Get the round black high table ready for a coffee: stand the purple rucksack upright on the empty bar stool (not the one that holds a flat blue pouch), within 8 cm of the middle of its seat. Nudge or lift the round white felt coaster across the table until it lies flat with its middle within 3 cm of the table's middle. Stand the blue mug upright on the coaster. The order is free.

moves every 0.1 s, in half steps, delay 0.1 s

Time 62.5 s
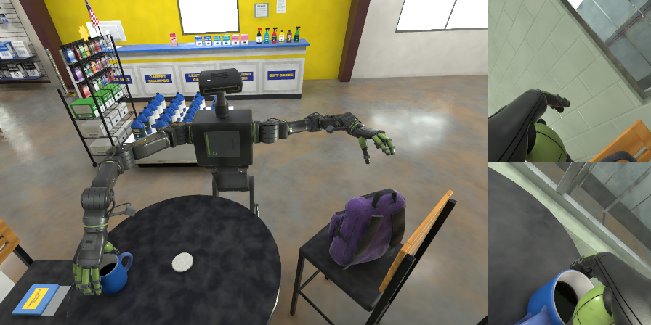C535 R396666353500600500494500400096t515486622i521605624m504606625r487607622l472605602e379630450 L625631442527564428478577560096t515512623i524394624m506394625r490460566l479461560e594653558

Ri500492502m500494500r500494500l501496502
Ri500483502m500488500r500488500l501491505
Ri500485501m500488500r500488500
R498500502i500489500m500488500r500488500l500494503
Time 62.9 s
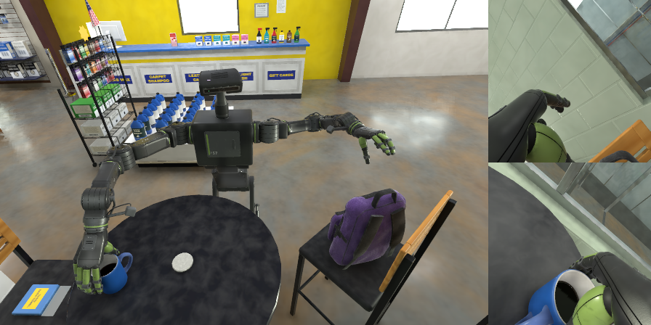C535 R396666353500600500494500400094t515486622i521593626m504597625r487598622l472599605e379630450 L625631442527564428478577560096t515512623i524394624m506394625r490460566l479461560e594653558

Rt500505502i500503500m500501500r500495500l500495502
Rt500514504i500500501m500501500r500498500
Rt501525505i499494501m500499500
Rt501531504i499487500m500494500
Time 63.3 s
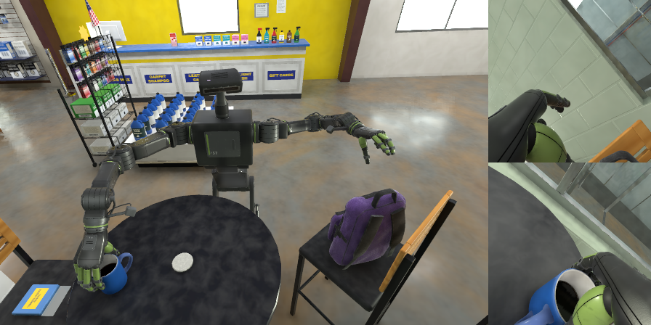C535 R396666353500600500495500400086t515492624i521591626m504594625r488591622l472592608e379630450 L625631442527564428478577560096t515512623i524394624m506394625r490460566l479461560e594653558

Rt501525503i499484500
Rt500522502i500479499m500491499r500497500l500497501
Rm501490499
hold
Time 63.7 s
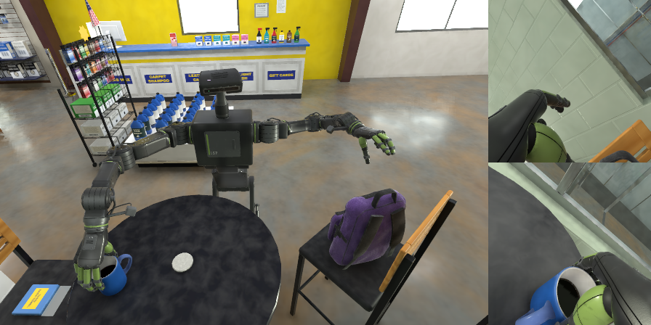C535 R396666353500600500494500400077t515500626i521591626m504592625r488589622l472591609e379630450 L625631442527564428478577560096t515512623i524394624m506394625r490460566l479461560e594653558

hold
R502488502
R507476504
R521462508
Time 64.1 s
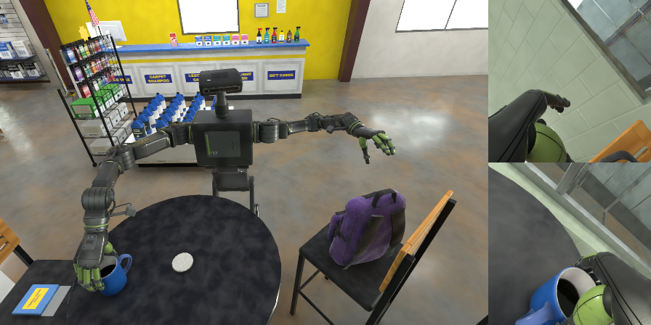C535 R397665353500600500494500400077t515500626i522591626m504592625r488588622l472589609e379629450 L624631442527564428478577560096t515512623i524394624m506394625r490460566l479461560e594653558

R537454518498498500500e504474503
R560462526500496500500e505474505
R577480532500494500500
R591492535500494500500
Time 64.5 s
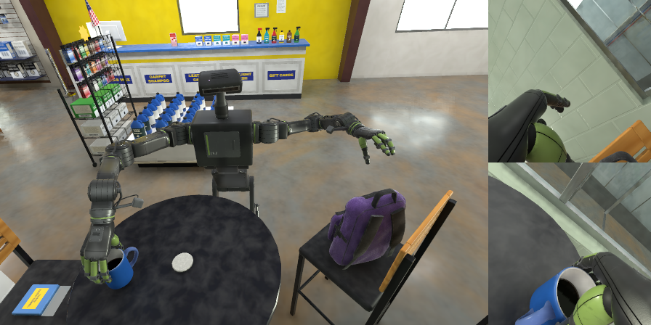C535 R406659357500600500496500400077t514500626i522591626m504592625r488588622l472589609e380625451 L624631442527564428478577560096t515512623i524394624m506394625r490460566l479461560e594653558

R595494536500494500500
R597494536500494498500
R596496538500494498500
R589494536500494500500t501520502m499491500
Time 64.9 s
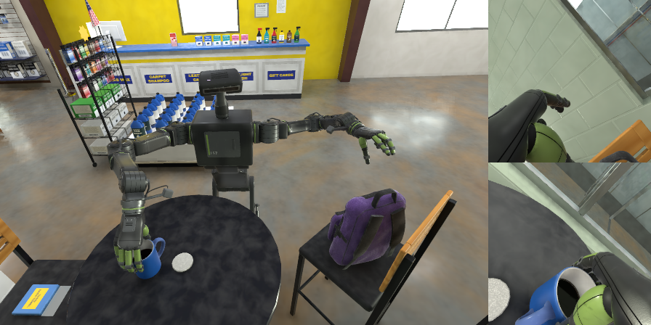C535 R428659364500600500501500400077t514500626i522591626m504592625r488588622l472589609e384623449 L625631442527564428478577560096t515512623i524394624m506394625r490460566l479461560e594653558

R577494532500494500500
R560500524500496498500
R543506519
R524514513500498500500
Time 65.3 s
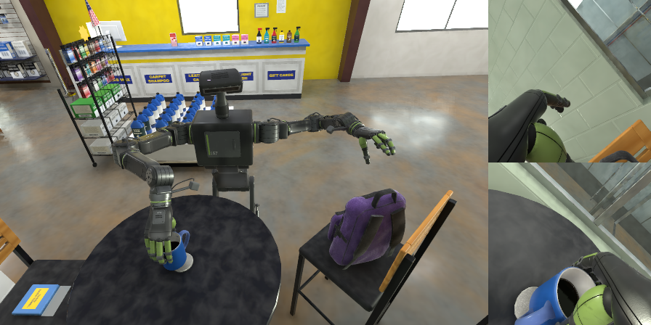C535 R444659369500600500504500400077t515499626i522591626m504592626r488588622l472589609e389622447 L625631442527564428478577560096t515512623i524394624m506394625r490460566l479461560e594653558

R511520506
R501518504
R499512504
hold
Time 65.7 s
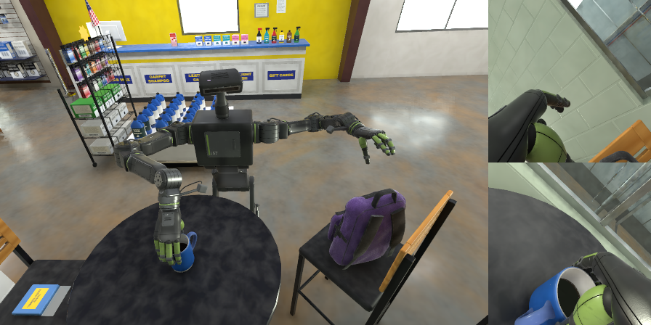C535 R446664370500600500505500400077t515499626i522591626m504592626r488588622l472589609e389623446 L625631442527564428478577560096t515512623i524394624m506394625r490460566l479461560e594653558

hold
Rt501519501m501491499
hold
R498496502
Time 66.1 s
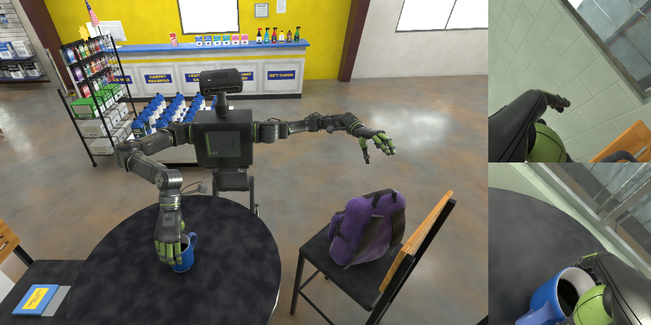C535 R446664370500600500505500400076t515501626i522591626m504592626r488588622l472589609e389624446 L625631442527564428478577560096t515512623i524394624m506394625r490460566l479461560e594653558

hold
hold
hold
R497494504
